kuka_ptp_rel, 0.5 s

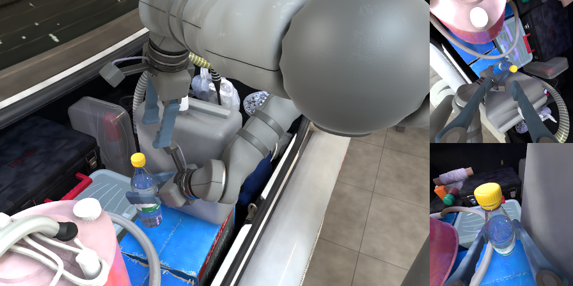R joints 58 -13 -112 30 30 -67 -49, 737 -10 279, 82 -28 -51, -32 -95 0, 52. L joints 96 21 -105 80 -113 76 -104, 656 51 513, 25 -13 -96, 57 -78 26, 46. Camera 440 584 922, 15 -77 -62, -98 -19 0

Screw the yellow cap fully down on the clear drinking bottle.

R: PTP_REL {A1 -0.03, A2 0.07, A3 -0.01, A4 0.14, A5 -0.02, A6 -0.09, A7 0.10}
R: GRIP(70.4)
